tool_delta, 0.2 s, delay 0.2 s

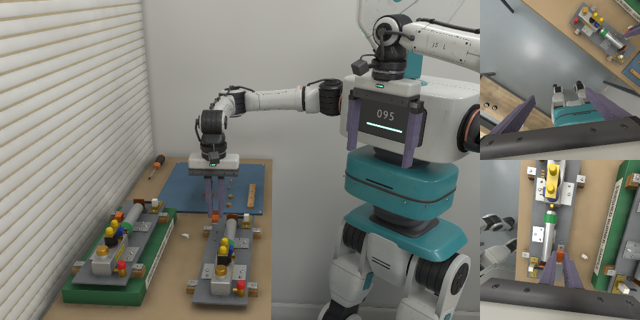R -69 575 1052, 0 100 1, -100 0 7, 17. L 303 340 891, 0 100 0, -65 0 76, 128. Base. Camera 664, 0 37 93, 100 0 0

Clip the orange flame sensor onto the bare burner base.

R507501531500501500483 L500500500 B500500500
